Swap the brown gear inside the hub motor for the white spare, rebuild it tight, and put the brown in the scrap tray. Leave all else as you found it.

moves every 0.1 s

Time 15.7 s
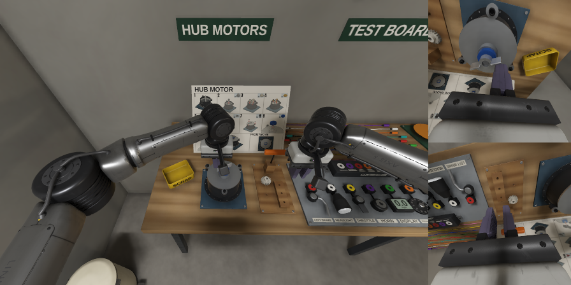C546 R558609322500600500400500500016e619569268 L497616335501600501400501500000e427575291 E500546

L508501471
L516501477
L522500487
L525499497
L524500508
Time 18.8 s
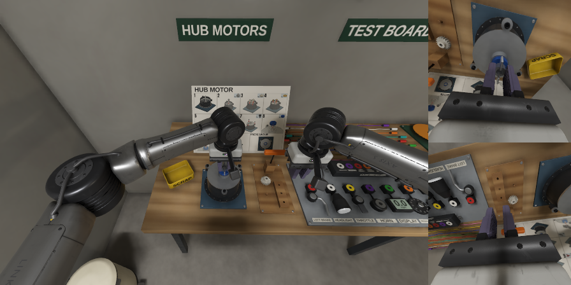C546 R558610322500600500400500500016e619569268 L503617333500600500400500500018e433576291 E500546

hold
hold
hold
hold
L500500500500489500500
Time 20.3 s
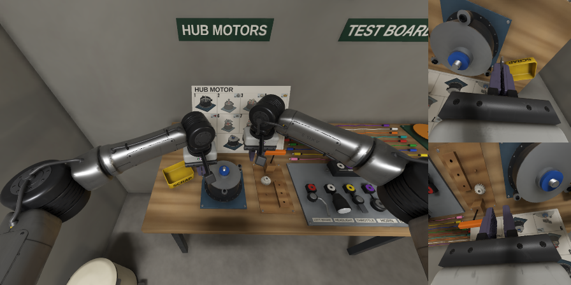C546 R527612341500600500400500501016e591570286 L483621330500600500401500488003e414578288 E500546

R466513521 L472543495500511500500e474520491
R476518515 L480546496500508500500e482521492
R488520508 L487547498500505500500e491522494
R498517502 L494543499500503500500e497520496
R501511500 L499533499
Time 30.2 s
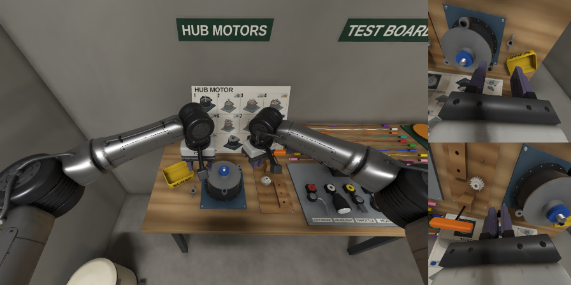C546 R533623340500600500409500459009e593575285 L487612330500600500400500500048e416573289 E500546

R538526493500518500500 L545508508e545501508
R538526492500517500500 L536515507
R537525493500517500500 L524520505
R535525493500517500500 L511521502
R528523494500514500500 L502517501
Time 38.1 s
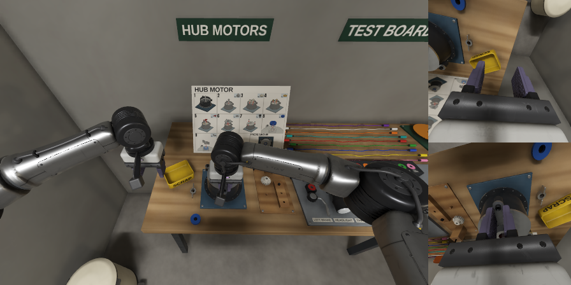C546 R504628321500600500400500500016e580579290 L448610322500600500400500500054e382572273 E500546

R505500483
R502501469e510498497
R498501475e501496500
R492501492499499499500
R492500516
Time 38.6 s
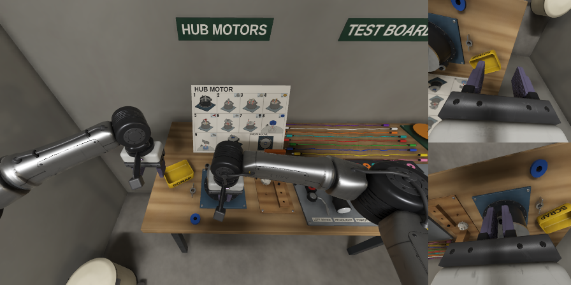C546 R503627312500600501400500500013e581578289 L448610322500600500400500500054e382572273 E500546

R497499532
R503499529
R508500511
R508500483
R504501466
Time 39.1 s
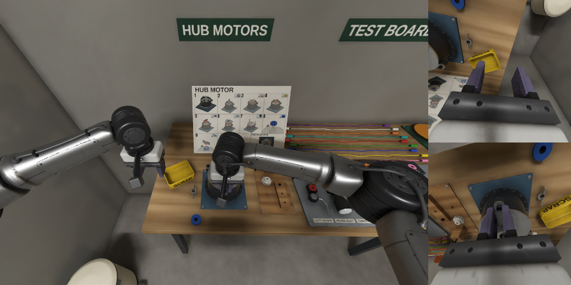C546 R504627318500600501400500500014e581578289 L448609322500600500400500500054e383572273 E500546

R498501474
R492501492
R492500516
R497499532
R503499528
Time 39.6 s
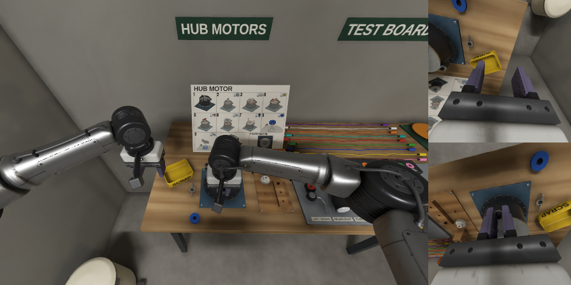C546 R503627318501600499400501500013e578578290 L448610322500600500400500500054e382572274 E500546

R508500509
R508500483 L500500500
R504501466
R498501474
R492501492
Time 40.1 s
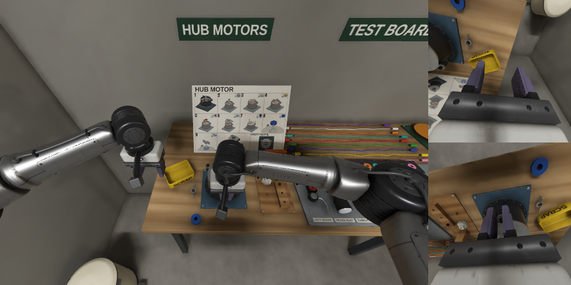C546 R504627312500600501400500500013e582578289 L448609322500600500400500500054e382572273 E500546

R492500517
R497500532
R503500526
R508500509
R508500484
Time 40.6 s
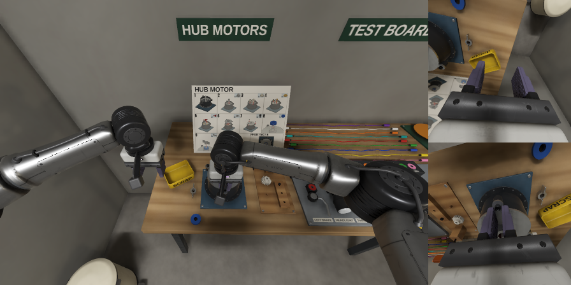C546 R504627321501600500400501500013e580578290 L448609322500600500400500500054e383572273 E500546

R504500467
R498501473
R492501492
R492500517
R497499532
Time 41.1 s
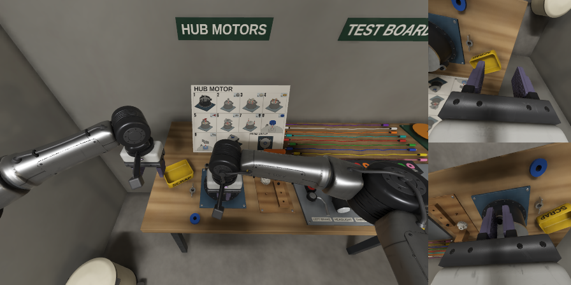C546 R503627314501600499400501500014e579578290 L448610322500600500400500500054e382572274 E500546

R503499528
R508500510
R508500483
R504501466
R498501474
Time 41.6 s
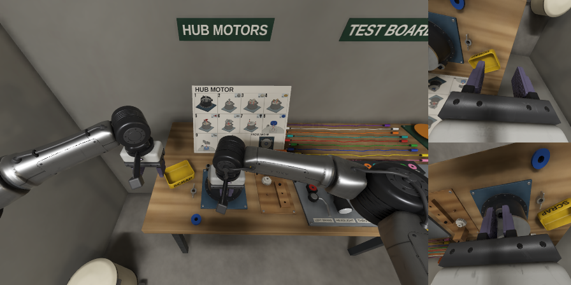C546 R504627316500600501400500500014e583578289 L448609322500600500400500500054e383572273 E500546

R492501493
R492500517
R497500532
R503499526
R508500509
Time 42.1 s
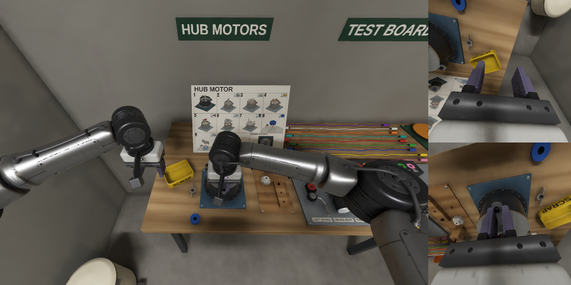C546 R503627321501600500400501500013e579578290 L448609322500600500400500500054e383572273 E500546

R509501491
R504501483
R501499488
R498497496
R498497499
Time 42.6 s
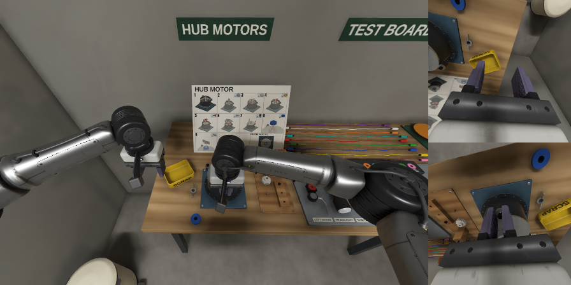C546 R504627317500600500400500500013e581578289 L448609322500600500400500500054e382572273 E500546

hold
R499500500
hold
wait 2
R500500500500500500487
hold
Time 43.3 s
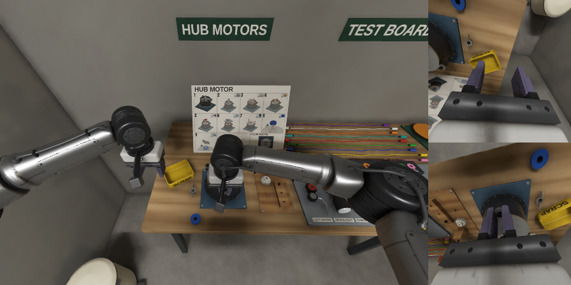C546 R504626317501600500400501500013e580578289 L448609322500600500400500500054e382572273 E500546

hold
hold
hold
hold
R500499500
R500498500
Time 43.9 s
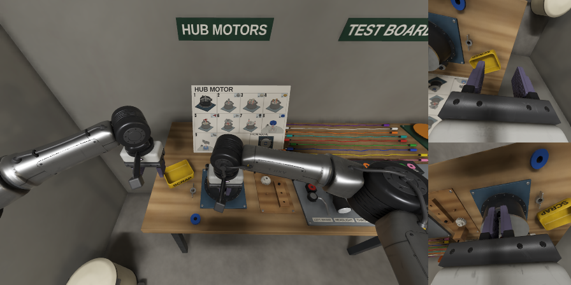C546 R503626317500600500400500500008e580578289 L448609322500600500400500500054e382572273 E500546

R500497500500490500500e500495500
R500498500500473500500
R500499500500461500500
R500500500500457500500
R502494500500467500500
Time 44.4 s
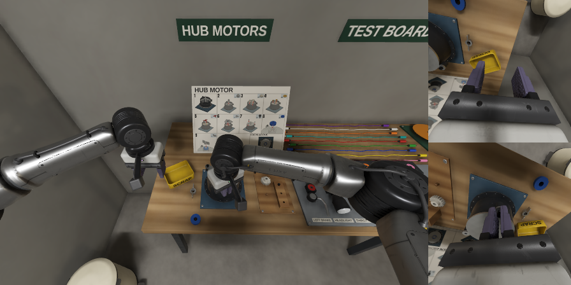C546 R504626316500600500417501445008e580577290 L448610322500600500400500500054e382573273 E500546

R504485500
R513483500500501500500
R526491500499509500500
R539502500499513500500
R547511500500516500500
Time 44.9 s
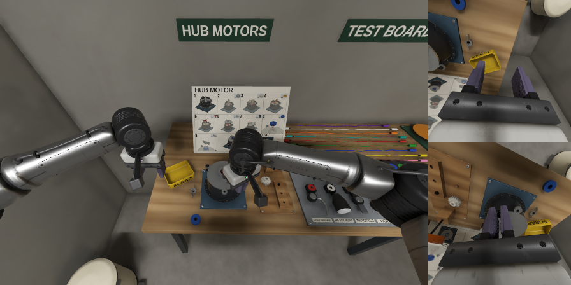C546 R517622317500600500412500452008e590575286 L448610322500600500400500500054e382573273 E500546

R550516500500518500500
R551517500500518500500
R551517500500517500500
R551517500500517500500e534504476
R550519500500517500500
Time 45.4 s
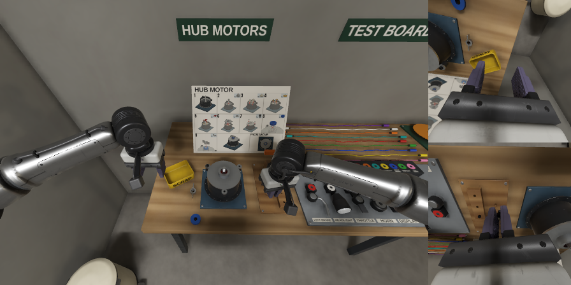C546 R545631317500600500401500484008e612578274 L448610322500600500400500500054e382572273 E500546

R546522500500516500500
R536525500500513499500
R520525500500507499500
R508520500500503500500
R502514500
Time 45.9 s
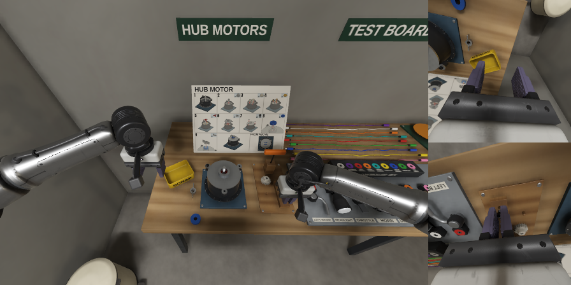C546 R559643317500600500400500500008e621583266 L448610322500600500400500500054e382572273 E500546

R500507500
hold
R500500501
hold
R500500500
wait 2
